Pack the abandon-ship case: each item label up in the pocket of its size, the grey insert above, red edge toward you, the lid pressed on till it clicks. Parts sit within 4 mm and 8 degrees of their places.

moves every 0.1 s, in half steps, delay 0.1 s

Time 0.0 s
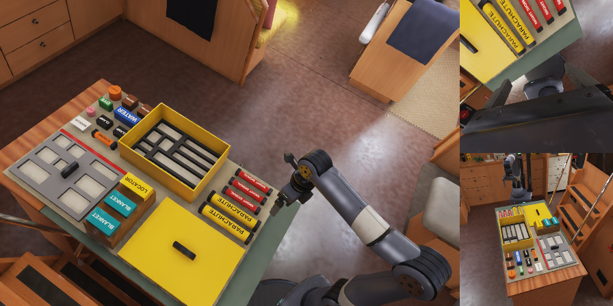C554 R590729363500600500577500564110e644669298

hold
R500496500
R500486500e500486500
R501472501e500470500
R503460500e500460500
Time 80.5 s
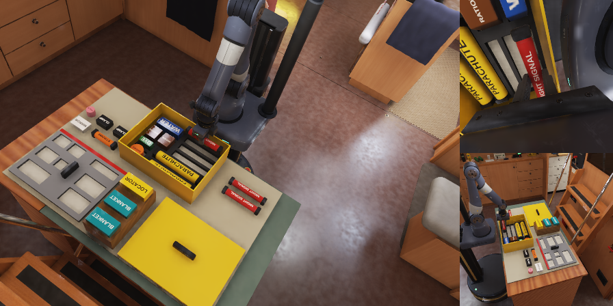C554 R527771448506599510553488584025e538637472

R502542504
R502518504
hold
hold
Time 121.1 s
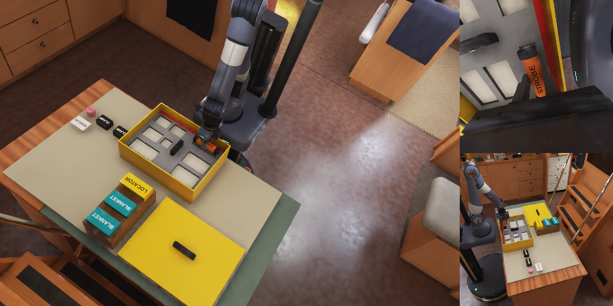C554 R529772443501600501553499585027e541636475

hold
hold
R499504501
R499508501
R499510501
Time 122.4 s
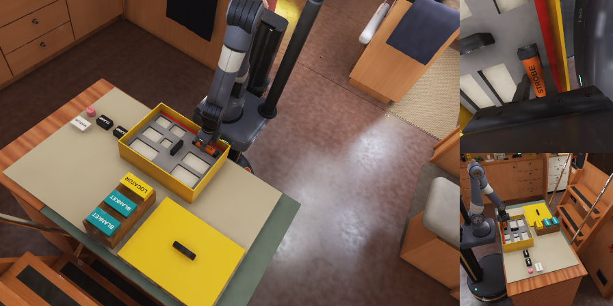C554 R529776443501600501553499585027e539638468

hold
R500500500500500500510
R500500500500500500504
hold
hold
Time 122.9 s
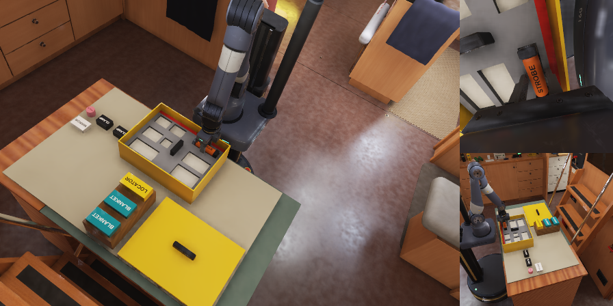C554 R529777442501600501553499585035e539638468

hold
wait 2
R499480501
R499458501
R499442501
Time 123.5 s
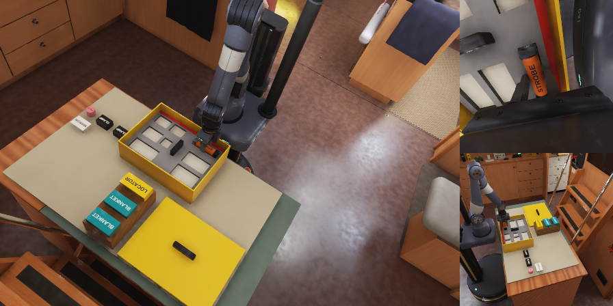C554 R529775442501600501553499585031e539637470

R490436502
R466446507
R440460513500500500524
R419474515
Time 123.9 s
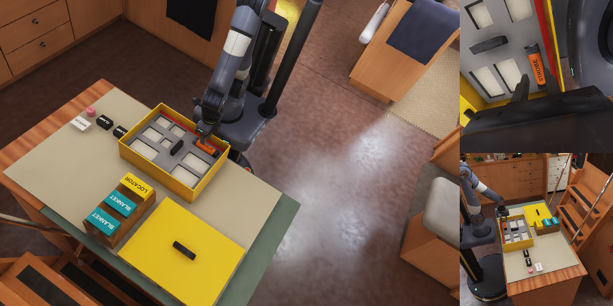C554 R526762443501600501553499585031e546635487

R405482519
R400488520
R398492520
R396498519
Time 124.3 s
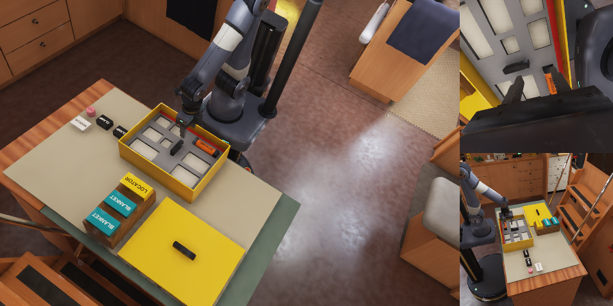C554 R507757447501600500553499585055e544635487

R395502521
R398506520
R398510520
R398516520
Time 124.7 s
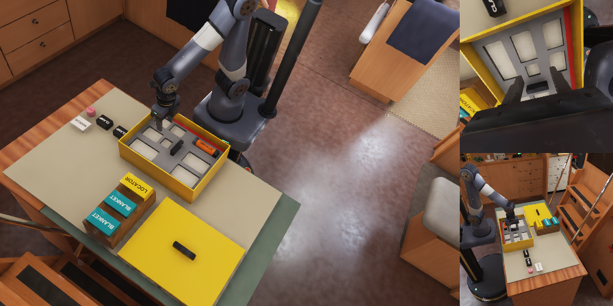C554 R485757451502600500553499585055e532636482

R398522520
R402530519
R405538519
R412550517
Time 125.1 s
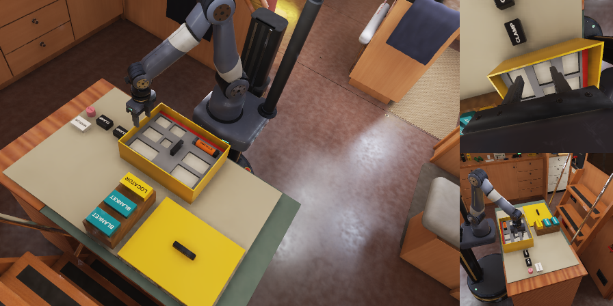C554 R463762456502600500553499585055e515641478

R420562517
R440572513
R458574508
R479560502
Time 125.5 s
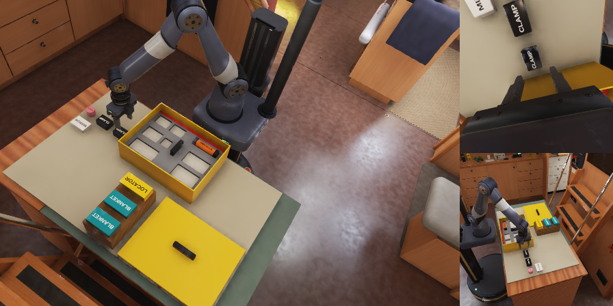C554 R447772459502600500553499585055e497651475

R493540502
R499518501
hold
hold
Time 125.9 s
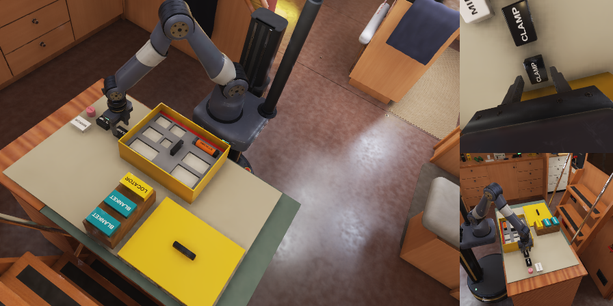C554 R443784460501600500553499585055e490657474

R503500500500502500500
hold
hold
R500498500
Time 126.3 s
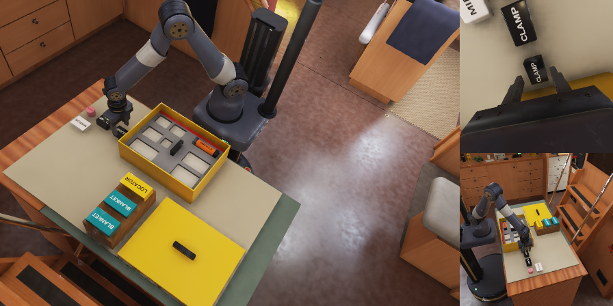C554 R443784460501600500553499585055e490657474

hold
R500506500
R503516500
R503524500
R501528501
R500524500
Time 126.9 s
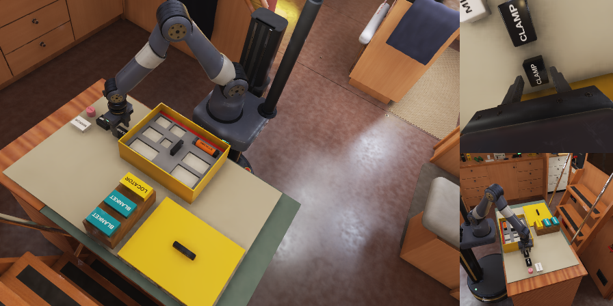C554 R443787459501600500553499585055e488659473

R501518501
R501510501499500501479
R501506501
R500502500500500500500
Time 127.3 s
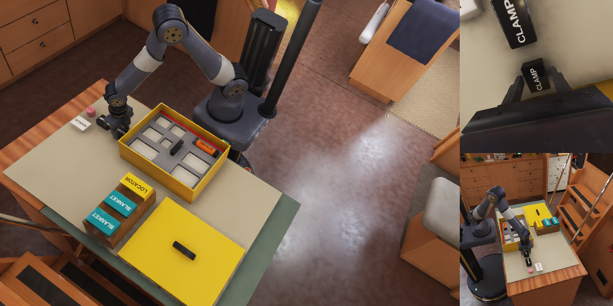C554 R443791459501600500553499585055e486661472

hold
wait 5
R503500500
hold
hold
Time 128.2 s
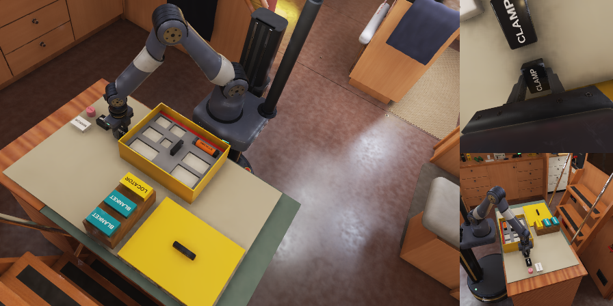C554 R443792459501600500553500584041e485662472

hold
R501478501
R501454501
R501426501
R506406500
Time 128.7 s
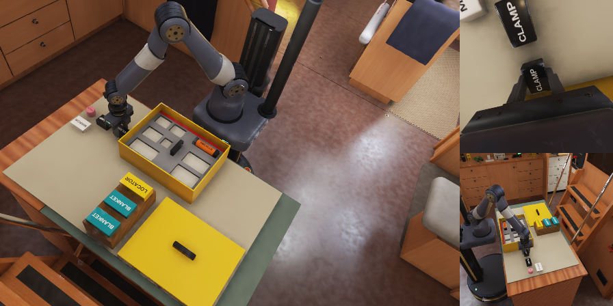C554 R443787459501600500553500585041e488659473

R517400502
R531402501
R552426502
R571452502
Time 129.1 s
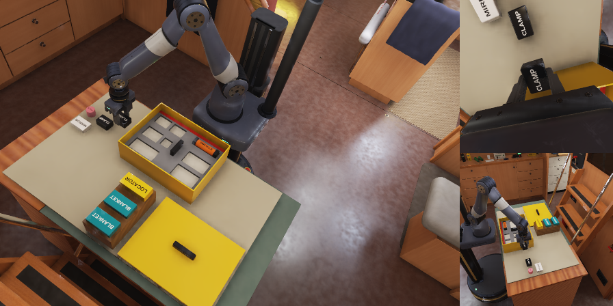C554 R446766459501600500553500585041e503647477

R589476503
R601492502
R605502503
R605506503
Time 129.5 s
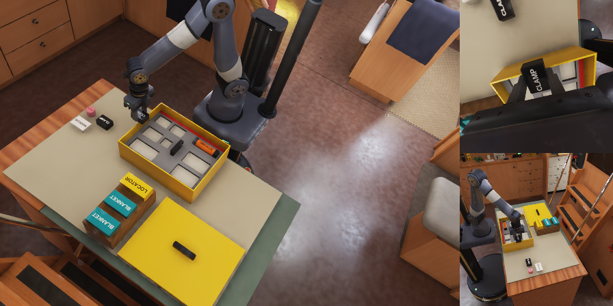C554 R462760460500600500553500584041e519640480

R605512503
R599518504
R591530504
R577540502
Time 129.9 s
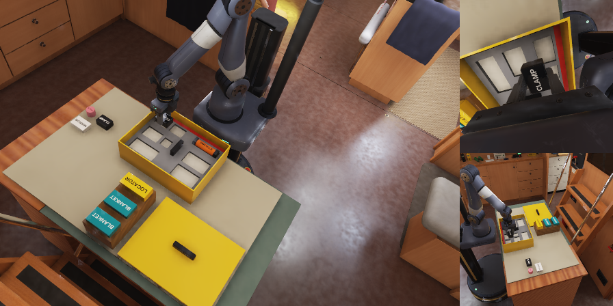C554 R488762461500600500553500584041e533636484

R545538501
R521532500
R507518501
R500504500
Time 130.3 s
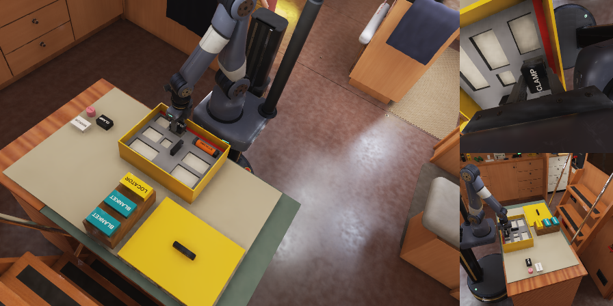C554 R500771461501600500553499585041e531637481

hold
hold
R500502500
R499508501
R499510501
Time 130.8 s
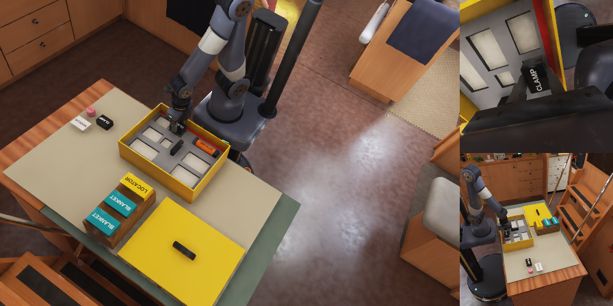C554 R500771461501600500553499584041e531637480

R500510500
R500510500
R500510500
R500510500
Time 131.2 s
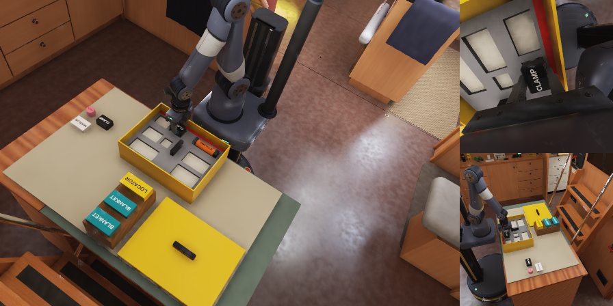C554 R500774461501600500553499585041e527638478

R500510500
R499508501
hold
hold
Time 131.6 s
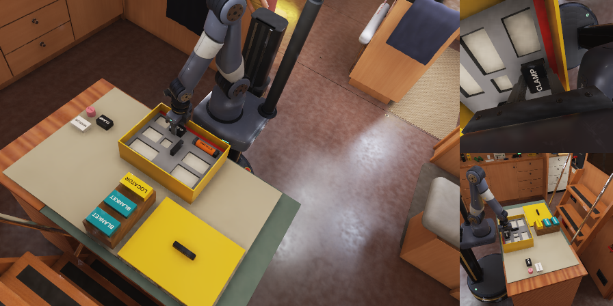C554 R500776461501600500553499585041e525639477

hold
R500498500500500500510
R500498500500500500504
R500500500
hold
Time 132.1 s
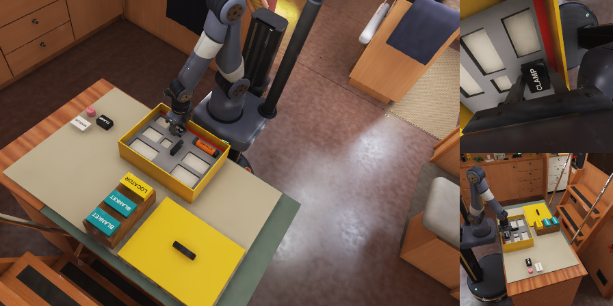C554 R500776461501600500553499585049e525639477

hold
hold
hold
hold
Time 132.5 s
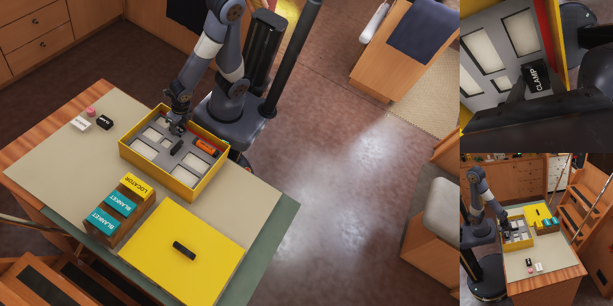C554 R500776461501600500553499585045e525639477

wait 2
R501478501
R499454501
R496440502
R489436503
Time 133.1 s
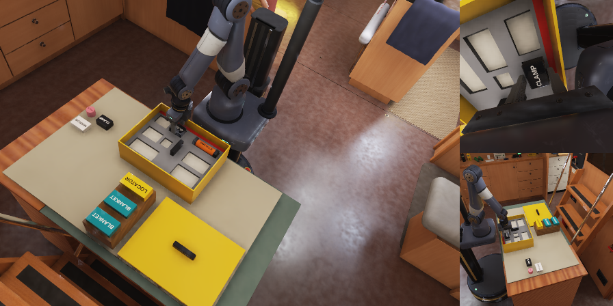C554 R500771461501600500553500585045e531637481

R462448506
R432468509500500500510
R409490511
R397504515
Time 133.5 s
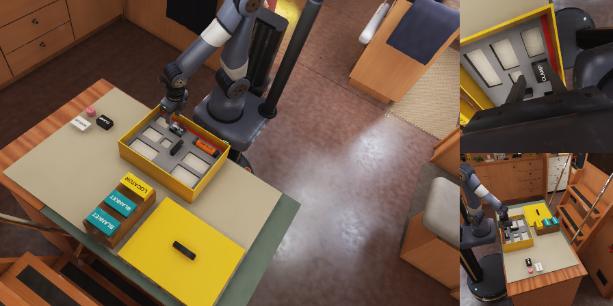C554 R492760462501600500553500584050e538635486

R392514515
R396518513
R396522513
R397526515
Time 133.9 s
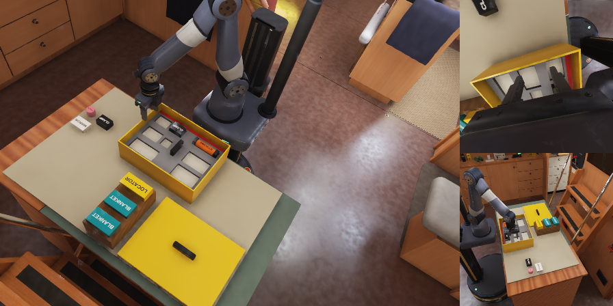C554 R469762465501600500554500584055e520639482

R397530515
R402532513
R403538512
R406542512
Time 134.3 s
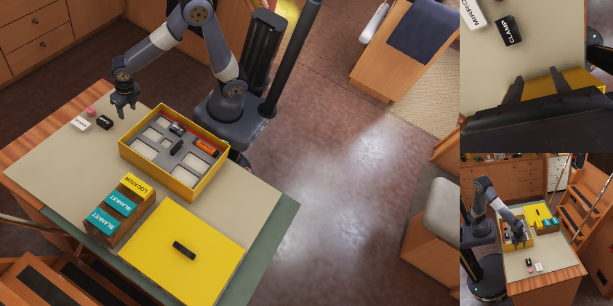C554 R446769468501600500553499585055e501648481

R411550511
R425552511
R454544506
R477532501
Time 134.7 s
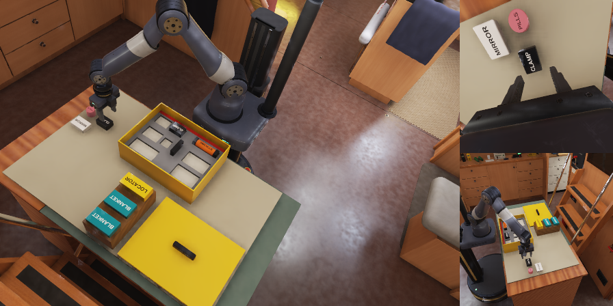C554 R427779471502600500553499584055e485660481

R493518499
R500506500
hold
hold
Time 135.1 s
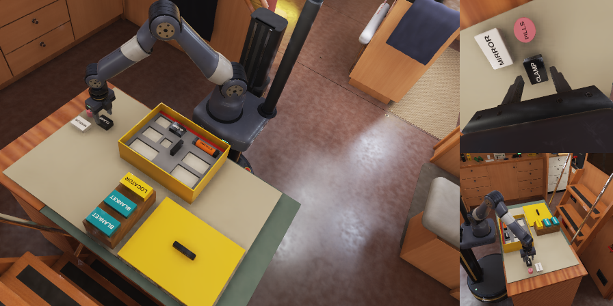C554 R424784471501600500553500585055e481664480

hold
R501510499
R501522499
R501528501
R501528501
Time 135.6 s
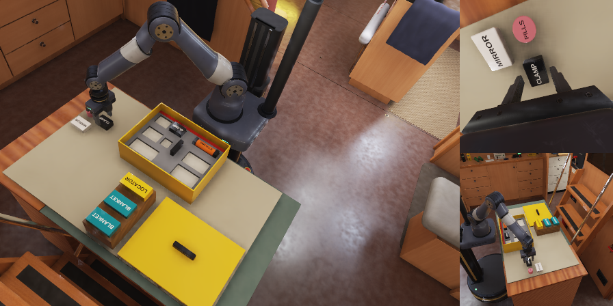C554 R424787471501600500553500585055e480665480

R501522501
R501514499500500500479
R501506499
R501502501
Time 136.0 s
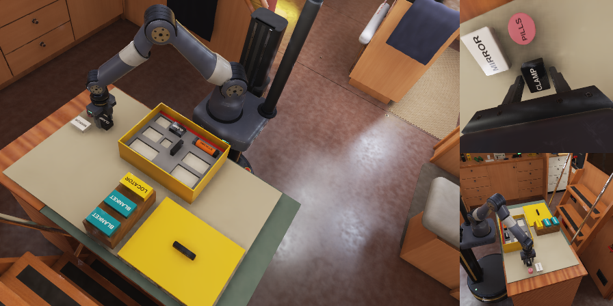C554 R424792471501600500553500585049e477668480

R501500501
hold
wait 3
R503480500
R510460501
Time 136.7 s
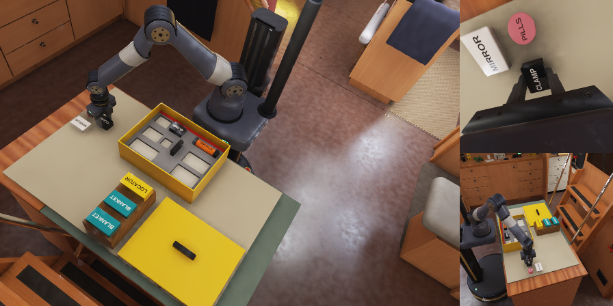C554 R424792471501600500553500585041e477668480

R531440501
R554430500
R571430499
R579432499
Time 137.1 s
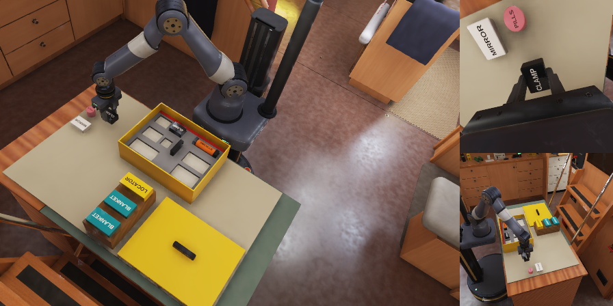C554 R432778471500600500553500585041e486659481

R584438500
R586442500
R592446500
R595450500500498497500
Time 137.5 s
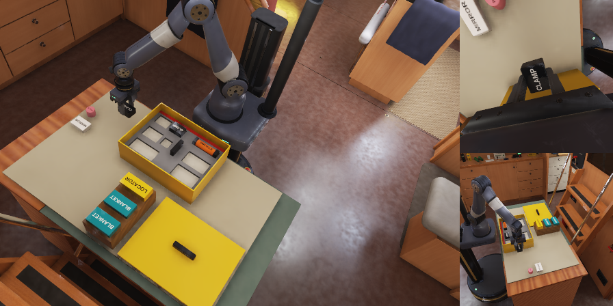C554 R448767471500600500553500585041e504646482

R595462500
R598472500
R593494498
R585516499
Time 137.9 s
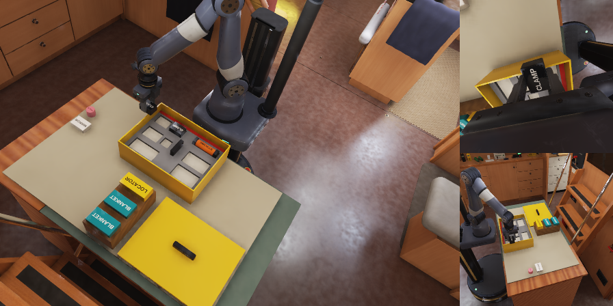C554 R472758471501600500553500585041e525638485

R564544498
R541560499
R518554501500500500500
R507538501
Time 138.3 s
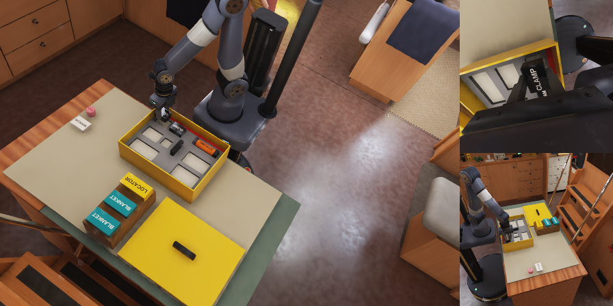C554 R484768470501600500553499585041e527637485

R503518500
hold
hold
hold
R499502501
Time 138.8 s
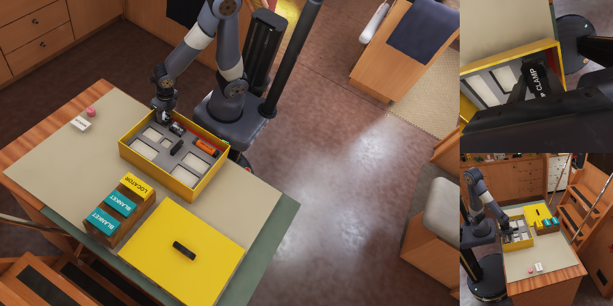C554 R484771470501600500553499585041e522638483

R497506500
R499510499
R500510500
R501510501
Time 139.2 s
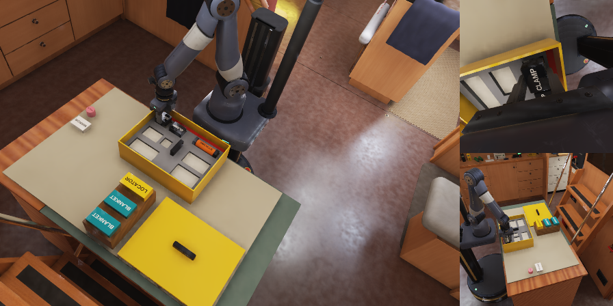C554 R484773470501600500553499585041e521639482

R500510500
R500510500
R500510500
R500508500
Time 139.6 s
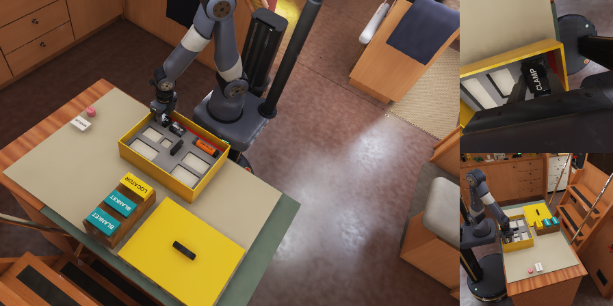C554 R484775470501600500553499585041e518640481

hold
hold
hold
R501498501500500500510
R501500501500500500504
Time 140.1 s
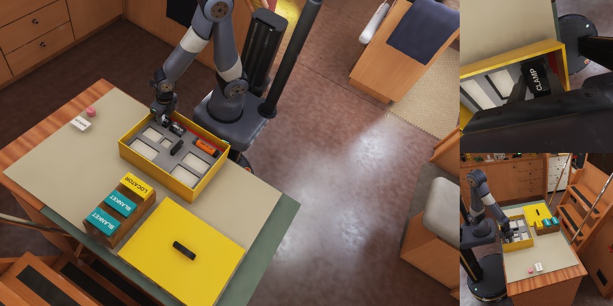C554 R484776470501600500553499585041e517640481

R500500500
hold
hold
hold
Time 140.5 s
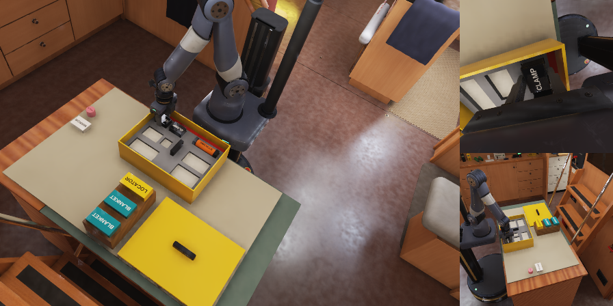C554 R484776470501600500553499585045e517640481

R501478501
R499456501
R497442503
R492442503
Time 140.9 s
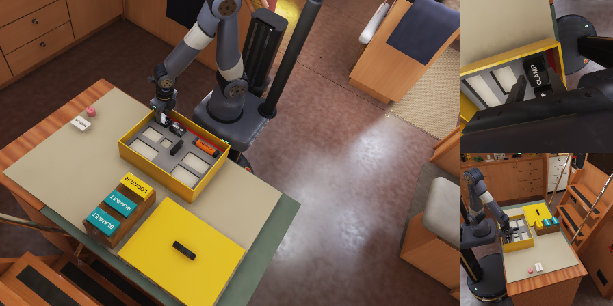C554 R484770470501600500553500585045e522639483

R466460504
R438486509500500500504
R414502514
R403512517
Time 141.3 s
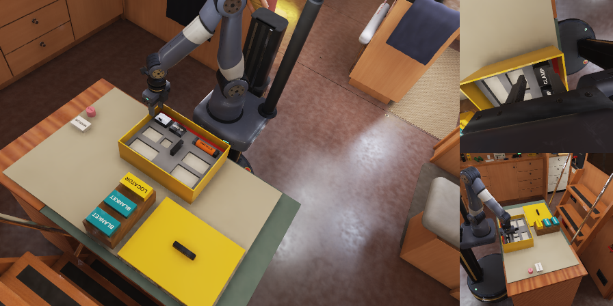C554 R474763472501600500553500585049e526637485

R396518516
R397522518
R402524516
R402524516
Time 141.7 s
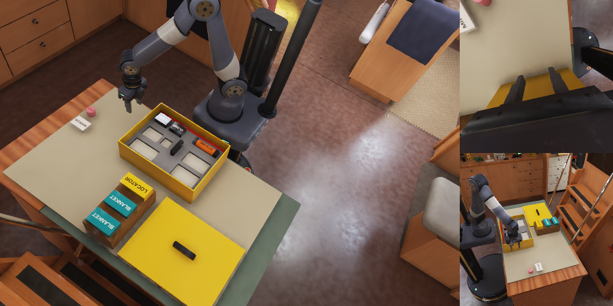C554 R452767476501600500553500585049e508644484

R399526516
R402528516
R403530515
R404532516
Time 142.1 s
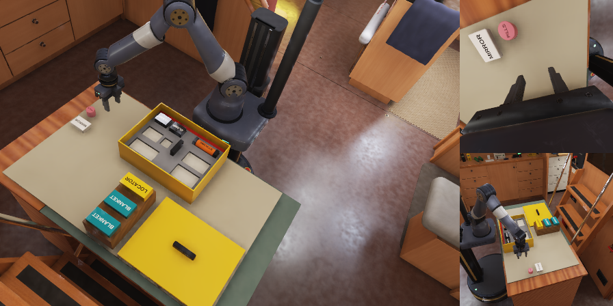C554 R429773479501600500553499585049e491654485

R410534516
R418534512
R442528507
R466520504
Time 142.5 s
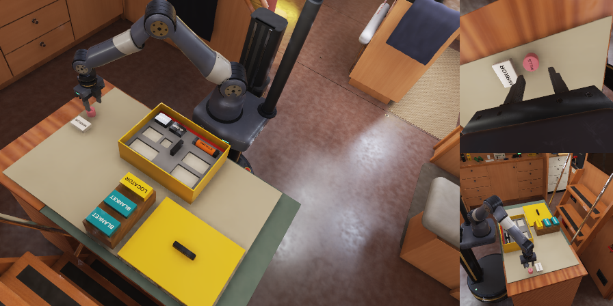C554 R410781482501600500553499585049e477668486

R486510504501500501500
hold
hold
hold
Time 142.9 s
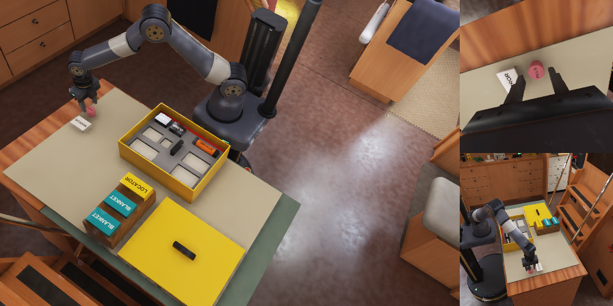C554 R407783483501600500553499585049e473673486

hold
R503498500
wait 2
R503510500
R503524500
R503530500
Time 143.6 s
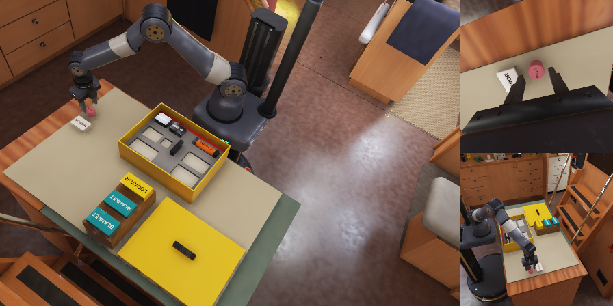C554 R408784483501600500553499585049e473673486

R500528500
R501524499
R501514499500500500480
R501508501
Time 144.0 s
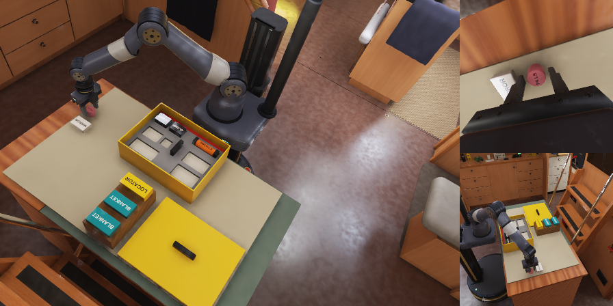C554 R408790483501600500553499585049e471676486

R501504501
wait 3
R503500500500500500494
hold
hold
